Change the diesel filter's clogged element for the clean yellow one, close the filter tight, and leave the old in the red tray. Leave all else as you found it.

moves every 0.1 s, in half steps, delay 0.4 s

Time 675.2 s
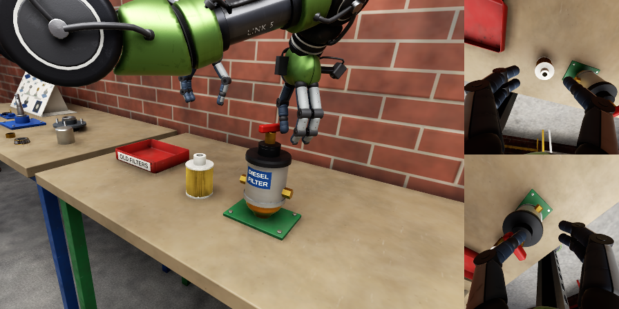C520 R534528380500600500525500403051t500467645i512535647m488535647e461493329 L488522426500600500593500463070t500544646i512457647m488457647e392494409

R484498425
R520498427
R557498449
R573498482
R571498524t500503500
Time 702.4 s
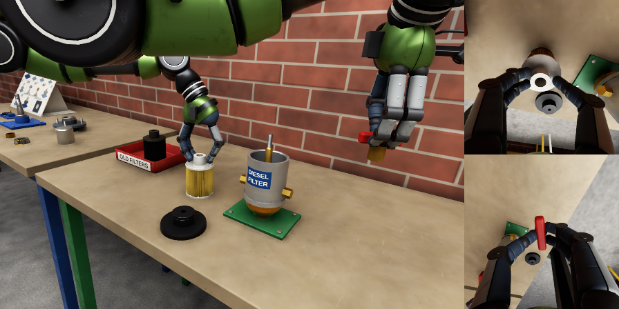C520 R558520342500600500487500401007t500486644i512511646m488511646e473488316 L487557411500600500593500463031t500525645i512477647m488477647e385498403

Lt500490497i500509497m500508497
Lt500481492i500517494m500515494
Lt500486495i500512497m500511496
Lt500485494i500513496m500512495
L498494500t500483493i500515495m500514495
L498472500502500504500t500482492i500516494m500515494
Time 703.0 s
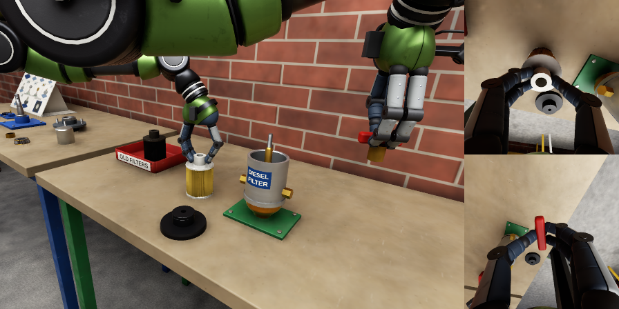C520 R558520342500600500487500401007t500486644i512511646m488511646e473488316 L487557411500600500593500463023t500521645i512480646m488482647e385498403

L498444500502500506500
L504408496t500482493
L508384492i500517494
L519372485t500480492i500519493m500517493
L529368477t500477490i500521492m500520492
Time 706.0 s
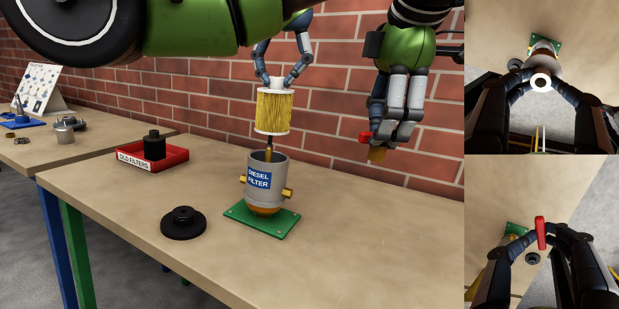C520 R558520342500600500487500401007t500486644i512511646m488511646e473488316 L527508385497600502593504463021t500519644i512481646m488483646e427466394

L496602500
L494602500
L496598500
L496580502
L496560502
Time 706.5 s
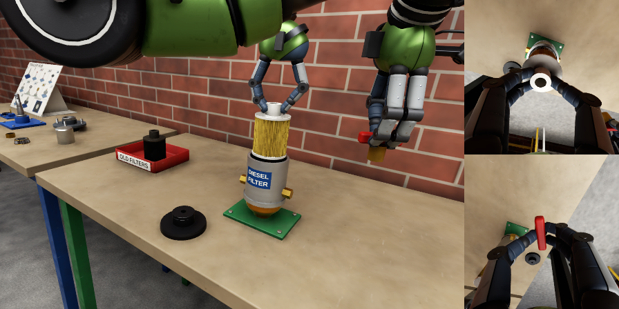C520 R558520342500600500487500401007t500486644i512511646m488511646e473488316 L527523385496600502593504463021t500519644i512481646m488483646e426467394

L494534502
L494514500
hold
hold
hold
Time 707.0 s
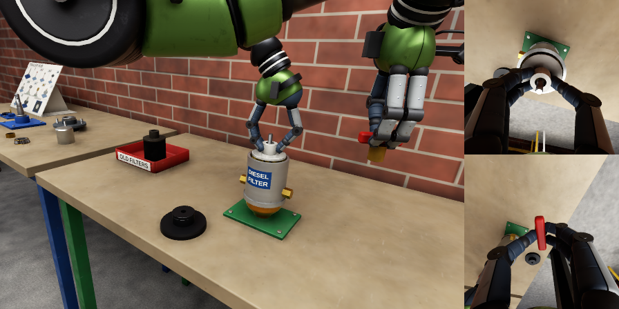C520 R558520342500600500487500401007t500486644i512511646m488511646e473488316 L527541385496600502593504463021t500519644i512481646m488483646e428464394

Lt500487496i500512496m500511496
L496498500t500501500i500501500m500501500
L496496500t500501500i500499500m500499500
Lt500502500i500498500m500498500
Lt500503500i500497500m500497500
L494492500t500509501i500492500m500489500
L490470499t500518501i500483500m500479500
L482446497t500519501i500481500m500479500
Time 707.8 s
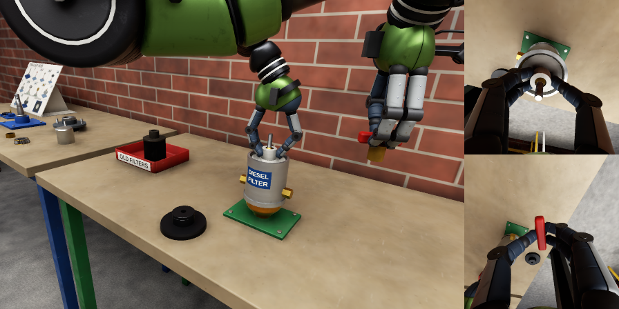C520 R558520342500600500487500401007t500486644i512511646m488511646e473488316 L527542385497600502593504463026t500522644i512478647m488480647e428464394

L456434490500504500500
L427436482498508498500m500494500
L395464475498512498500
L377498470498514498500i500499500
L370532467498516500500
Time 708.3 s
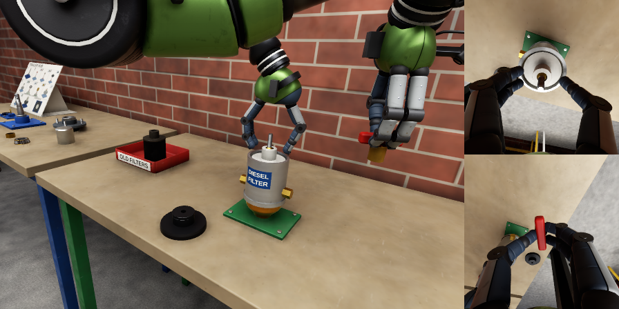C520 R558520342500600500487500401007t500486644i512511646m488511646e473488316 L525535384497600502593504463066t500542645i512460647m488459647e424470394

L372552467498516500500
L379570470498514500500
L391584472498512498500
L409602477498510498500
L429614482498508498500
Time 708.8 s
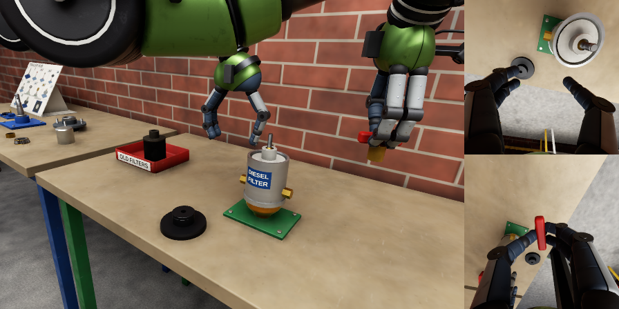C520 R558520342500600500487500401007t500486644i512511646m488511646e473488316 L502535378499600501589501453069t500544645i512457647m488457647e401490393

L454612490
L474598495500502500500
L488566497
R498498500
hold
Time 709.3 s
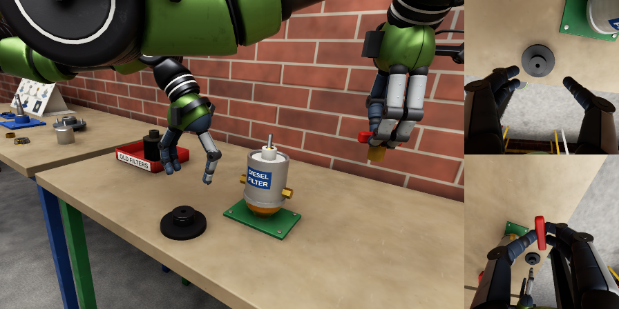C520 R558520342500600500487500401007t500486644i512511646m488511646e473488316 L484556374500600500585500447070t500544645i512457647m488457647e383499393

hold
hold
hold
L498510500t500497500i500502500m500502500
L498524500t500495500i500505500m500505500
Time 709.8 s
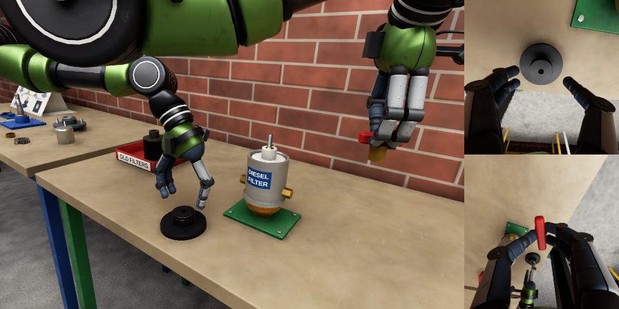C520 R558520342500600500487500401007t500486644i512511646m488511646e473488316 L483565373500600500585500447070t500544645i512457647m488457647e382499393

L498540500t500495500
L496548500t500495500i500505500m500505500
L496546500t500495500i500505500m500505500
L496534500t500495500i500505500m500505500
L496520500t500495500i500505500m500505500
Lt500495500i500505500m500505500
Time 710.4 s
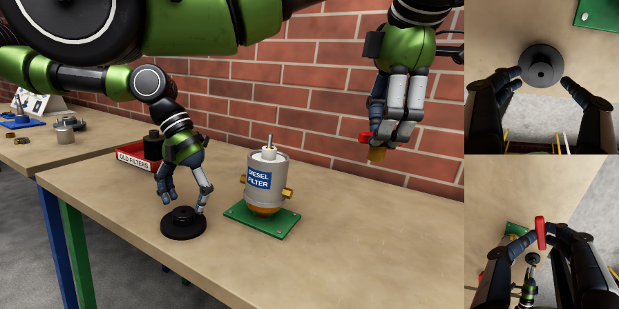C520 R558520342500600500487500401007t500486644i512511646m488511646e473488316 L483571373500600500585500447060t500538645i512462647m488462647e383498393

Lt500495500i500505500m500506500
L498498500t500495500i500505500m500506500
Lt500495500i500505500m500506500
Lt500501500i500505500m500501500
Lt500489497i500508498m500509497
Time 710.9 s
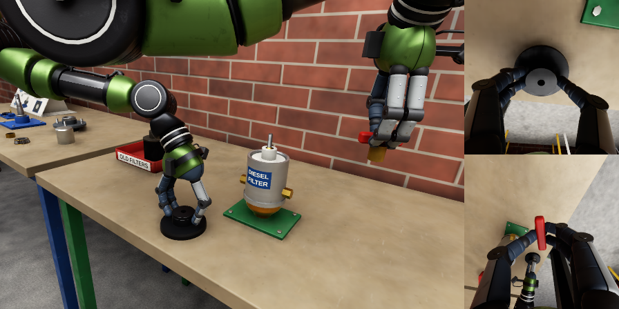C520 R558520342500600500487500401007t500486644i512511646m488511646e473488316 L483575373500600500585500447045t500531645i512469647m488469647e384498393

Lt500478492i500516495m500517494
Lt500473490i500519494m500520494
hold
Lt500474490i500521493m500522493
L498494500
L498472500
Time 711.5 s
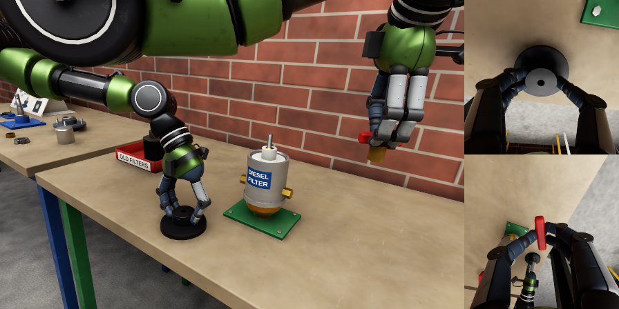C520 R558520342500600500487500401007t500486644i512511646m488511646e473488316 L483575373500600500585500447038t500528645i512473647m488473646e384498393

L498444500
L502410502
L508386504t500473490i500522493m500523493
L522370507500498500500t500472489i500523492m500524492
L535368512500496500500
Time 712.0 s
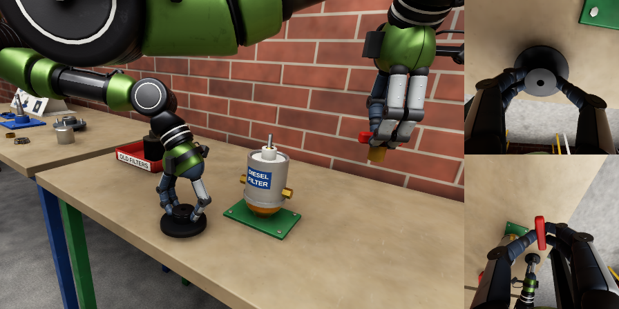C520 R558520342500600500487500401007t500486644i512511646m488511646e473488316 L483570373500600500585500447038t500527644i512473646m488473646e384498393

L551372515500494500500
L563380519500492502500
L579390522500490502500
L589400527500488500500
L599410529500488500500
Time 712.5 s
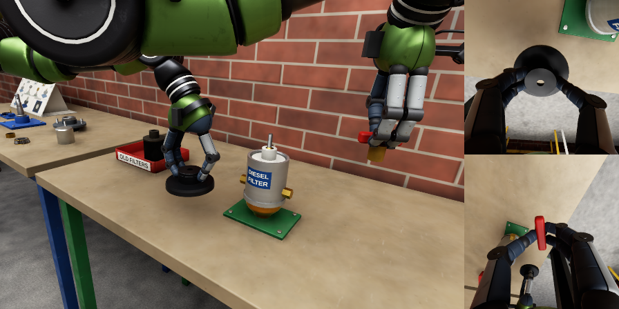C520 R558520342500600500487500401007t500486644i512511646m488511646e473488316 L489547375501600500586499449038t500527644i512473646m488473646e387497393

L605418531500486500500
L611428532500486500500
L611442532500486498500
L591476527500488498500
L563510519
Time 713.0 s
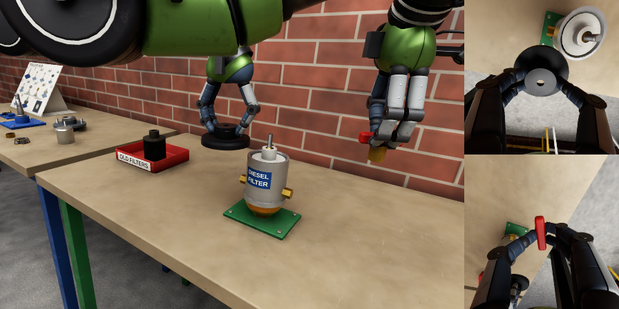C520 R558520342500600500487500401007t500486644i512511646m488511646e473488316 L508526380499600500590500456038t500527644i512473646m488473646e407486393

L532536510
L512546505
L500548502
L496544500
L494532500
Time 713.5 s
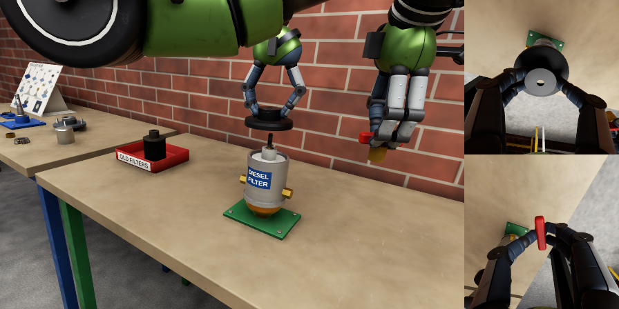C520 R559520342500600500487500401007t500486644i512511646m488511646e473488316 L527523385499600500593501463038t500527644i512473646m488473646e423470395

hold
hold
hold
hold
hold
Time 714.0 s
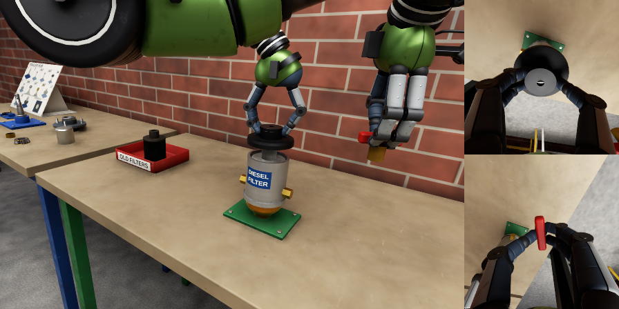C520 R558520342500600500487500401007t500486644i512511646m488511646e473488316 L527531385500600500593500463038t500527644i512473646m488473646e424470395

hold
hold
L496496502
Rt500524488i500475486m500478489
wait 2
L494506500
L494516500
L494526500
L496532500
L496536500
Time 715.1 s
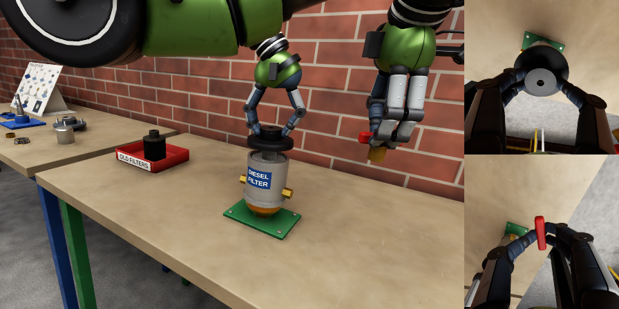C520 R558520342500600500487500401007t500486644i512511646m488511646e473488316 L527531385500600500593500463038t500527644i512473646m488473646e423470395

L496534500
L494522500
hold
hold
L494500502
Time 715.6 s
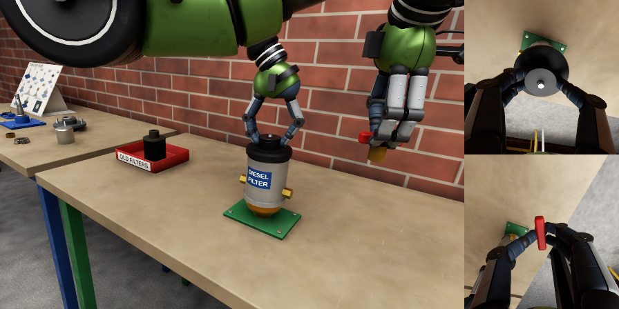C520 R558520342500600500487500401007t500486644i512511646m488511646e473488316 L527538385500600500593500463038t500527644i512473646m488473646e424469395

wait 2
L496498500t500485496i500512497m500512497
Lt500499500i500501500m500501500
L496496500t500501500i500499500m500499500
Lt500502500i500498500m500497500
Lt500503500i500497500m500497500
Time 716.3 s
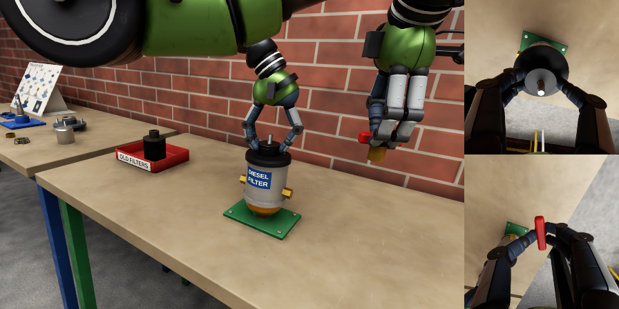C520 R558520342500600500487500401007t500486644i512511646m488511646e473488316 L527540385500600500593500463038t500528644i512473646m488473646e425469395

L496492502t500508500i500492500m500492500
L492474504t500517500i500483500m500484500
R494496504 L485452511t500521500i500479500m500479500
R483496519500496498500 L468434530
R466496540500490498500 L451426552
R446494567500482500500 L432434573
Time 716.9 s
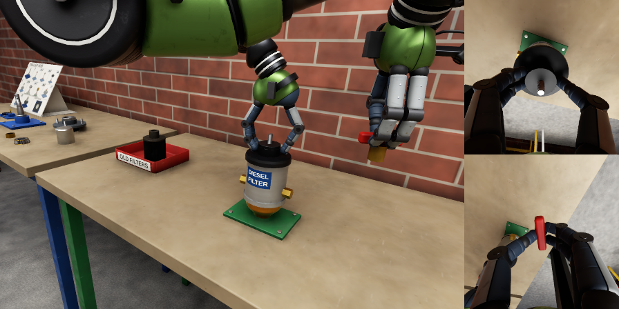C520 R558520342500600500487500401007t500486644i512511646m488511646e473488316 L527539385500600500593500463052t500535645i512466647m488466647e424470395

R431494589500478500500 L419446586
R423494600500476500500 L413462594t500501501
R421494604500476500500 L413474596
R421496604500474500500 L413482596
R421494604500474500500 L413484594
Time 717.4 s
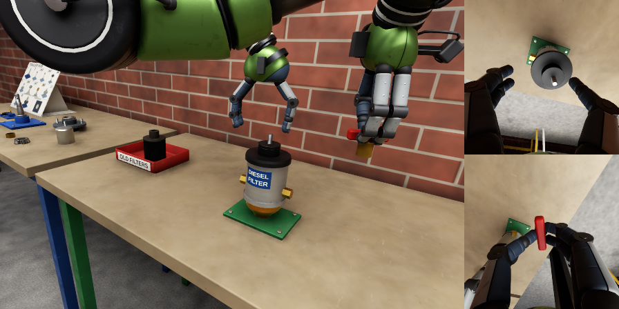C520 R553520349500600500494500400007t500486644i512511646m488511646e469490320 L519526394501600500593499463089t500554645i512448647m488447647e414480400

R421496604500474500500 L413486594
R423496600500476500500 L415488590
R436508583500480502500 L424494580
R451516560500484502500 L441498563
R472516533 L462500538
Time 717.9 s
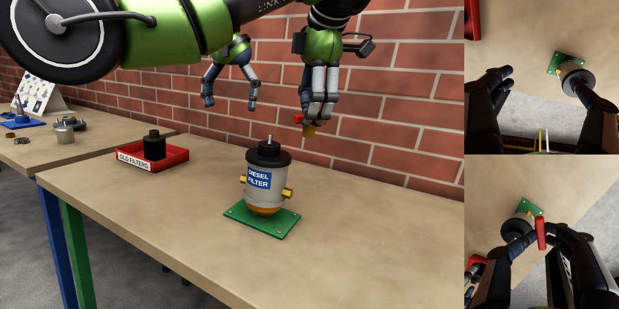C520 R535519373501600500514500401007t500486644i512511646m488511646e461493327 L499521416501600500593499463090t500555646i512447647m488447647e400490407

R487510513502496500500
hold
hold
hold
hold
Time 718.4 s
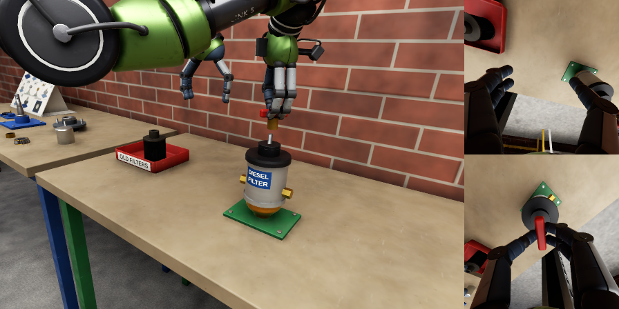C520 R526521386500600499524499403007t500486644i512511646m488511646e458494331 L488521428500600500593499463090t500555646i512447647m488447647e393493410

hold
hold
R496496502 L498500502
hold
hold
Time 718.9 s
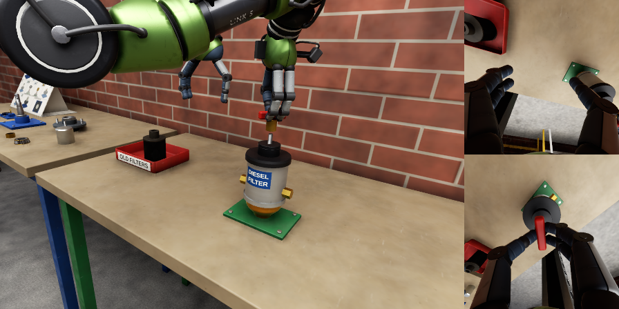C520 R526522385500600500524500403007t500486644i512511646m488511646e458494331 L488521428500600500593500463090t500555646i512447647m488447647e393493410

hold
R498500498
R498502496
R498512494
R498520496
R498528498
R496528500
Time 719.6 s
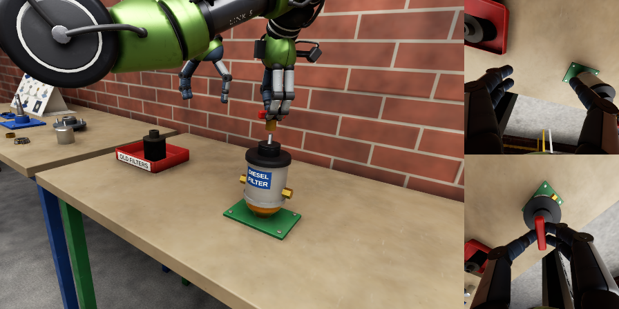C520 R526522386500600500524500403007t500486644i512511646m488511646e458494331 L488521429500600500593500463090t500555646i512447647m488447647e393493411

R496520500
hold
hold
hold
Rt500513494i500487494m500488495
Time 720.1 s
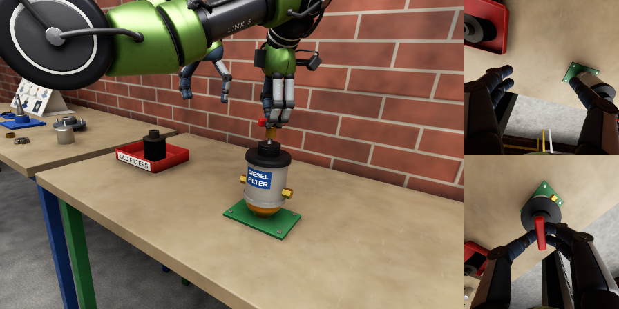C520 R526527385500600500524500403007t500486644i512511646m488511646e456495330 L488521429500600500593500463090t500555646i512447647m488447647e393493411

R496496500t500501500i500499500m500499500
Rt500499500i500501500m500501500
Rt500498500i500503500m500503500
R498496502t500497500i500503500m500503500
R500496502t500492500i500509500m500509500
R506496500t500483500i500517500m500517500
R512496497t500483500i500519500m500519500
R521498489
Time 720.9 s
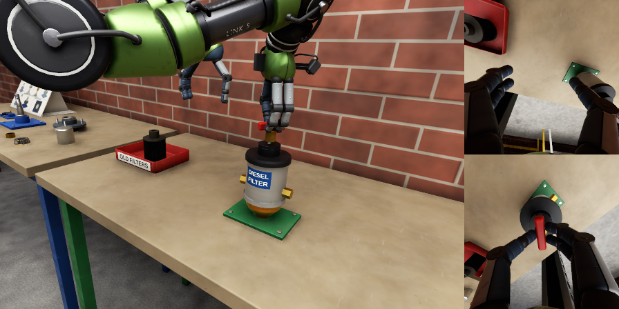C520 R526527385500600500524500403013t500484645i512514647m488514647e456495330 L488521429500600500593500463090t500555646i512447647m488447647e393493411

R527498483t500495500i500507500m500507500
R529498477
R528498471
R524498463
R518498455
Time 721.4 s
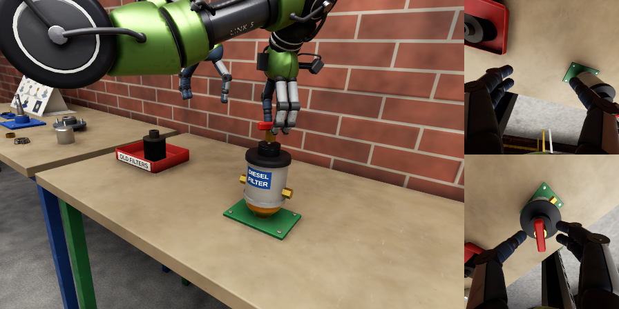C520 R529527384500600500524500403051t500465645i512534647m488534647e459494330 L488521429500600500593500463090t500555646i512447647m488447647e393493411

R503498446
R483498441t500502500
R454498452t500503500
R432498468
R424500504t500503500
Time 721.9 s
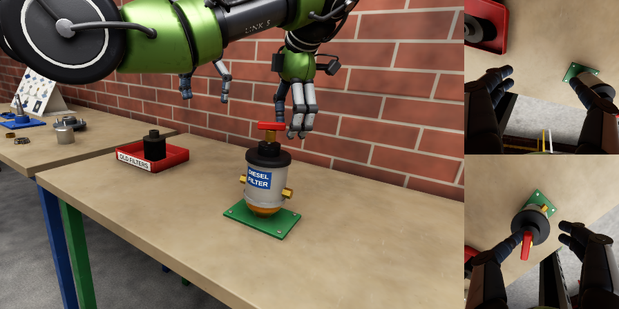C520 R535527377500600500524500403056t500462645i512535647m488535647e461493328 L488521429500600500593500463090t500555646i512447647m488447647e393493411

R430500538
R460500568
R498498578
R537500566t500497501
R564498539
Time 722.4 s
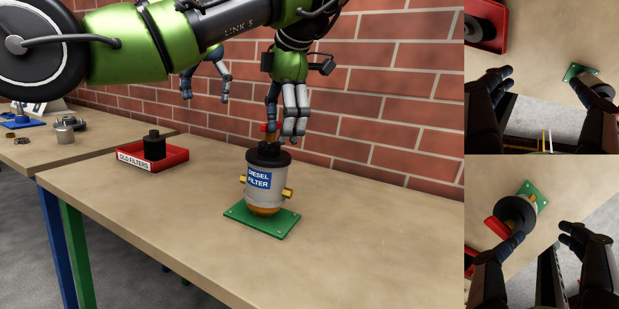C520 R525527371500600500524500403051t500466645i512535647m488535647e451498324 L488521428500600500593500463090t500555646i512447647m488447647e393493411

R572498500t500496500
R566498463
R535498434
R500498422
R461498432t500503500
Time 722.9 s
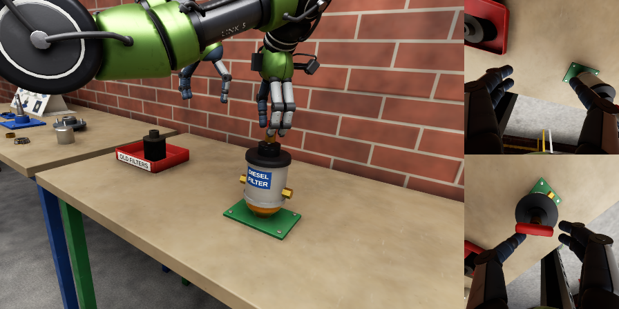C520 R528527383500600500525500403053t500464646i512535647m488535647e459494330 L488521429500600500593500463090t500555646i512447647m488447647e393493411

R434498457t500504500
R422500496t500504500
R426500532t500503500
R455500564
R490500578t500499500
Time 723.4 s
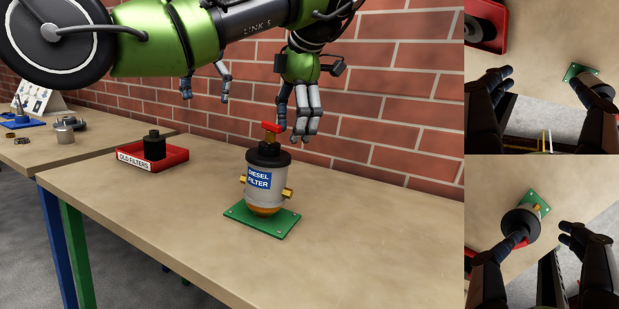C520 R532527371500600501524500403056t500461646i512535647m488535647e456496324 L488521429500600500593500463090t500555646i512447647m488447647e393493411

R530500570
R560498547t500497500
R572498508t500497500
R568496469t500497500 L498498498
R541498438
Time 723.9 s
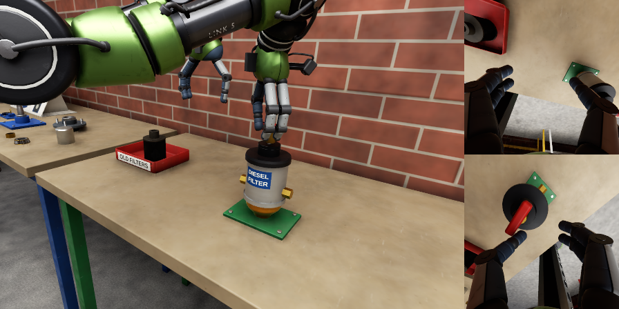C520 R522528379500600500524500403050t500467645i512535647m488535647e453497327 L488521429500600500593500463090t500555646i512447647m488447647e393493411

R508498422
R468498430
R436498451t500503500
R423500488t500504500
R425500526t500503500
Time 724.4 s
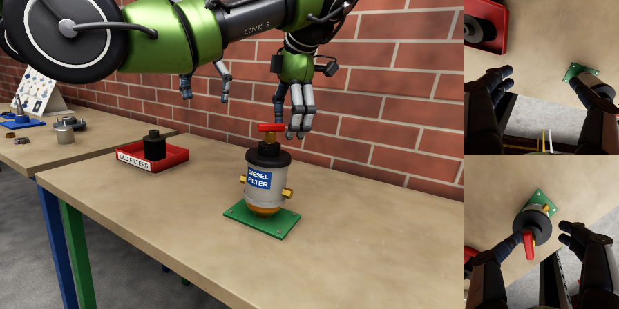C520 R535528376500600500524500403057t500460646i512535647m488535647e461493327 L488521429500600500593500463090t500555646i512447647m488447647e393493411

R449500559
R482500577
R522500571t500498500
R555498551t500497500
R571498514
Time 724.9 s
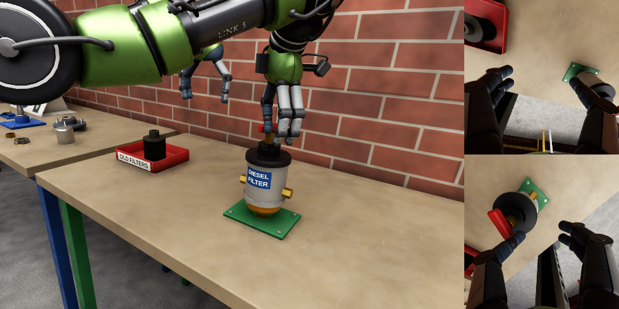C520 R523528372500600500524500403051t500466645i512535647m488535647e450498324 L488521428500600500593500463090t500555646i512447647m488447647e393493411

R571498478t500497500
R545498442
R514498423
R474498427t500502500
R443498445t500504500
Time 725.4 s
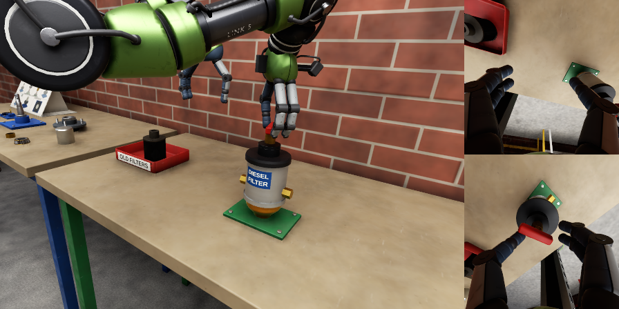C520 R532528382500600500525500403055t500463645i512535647m488535647e460493330 L488521429500600500593500463090t500555646i512447647m488447647e393493411

R425500482
R423500520t500504500
R443500555
R474500575
R516498573t500498500
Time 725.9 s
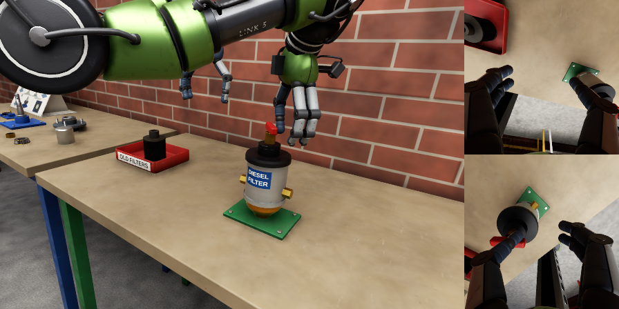C520 R530528370500600501524500403054t500463645i512535647m488535647e454497324 L488521429500600500593500463090t500555646i512447647m488447647e393493411

R549498557t500497501
R563498523t500496501
R562498493
R546498470t500498500
R530496461
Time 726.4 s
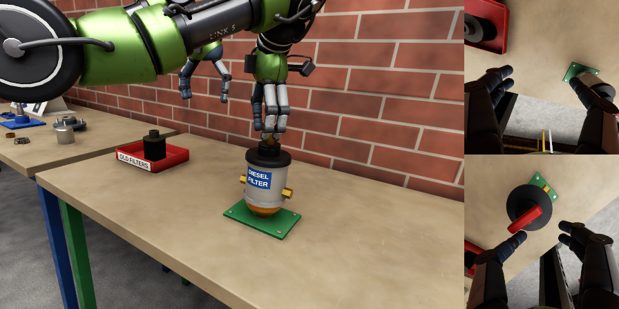C520 R524528381500600500524500403050t500467645i512535647m488535647e455496328 L488521429500600500593500463090t500555646i512447647m488447647e393493411

R514498461t500501499
R504498466
R499498472t500507499
R495498478t500510499
R495498482t500511499
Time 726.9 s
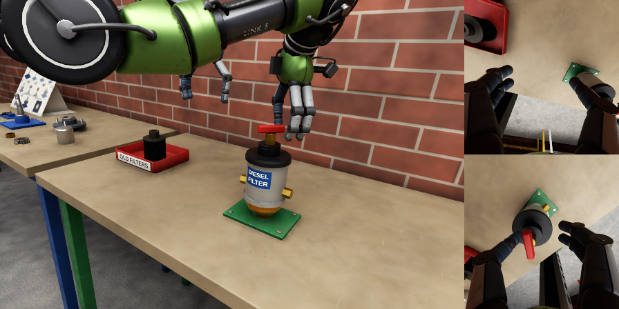C520 R534528379500600500525500403060t500458646i512535647m488535647e461493328 L488521429500600500593500463090t500555646i512447647m488447647e393493411

Rt500512499
Rt500513499
Rt500515499
Rt500516498
Rt500517498
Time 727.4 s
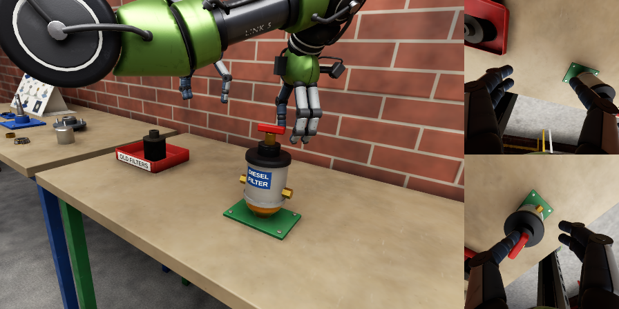C520 R535528376500600500524500403061t500457646i512535647m488535647e460494327 L488521429500600500593500463090t500555646i512447647m488447647e393493411

R494498492t500518498
R496498502t500519498
R499496514t500519497
R499486514t500518497
R498470508
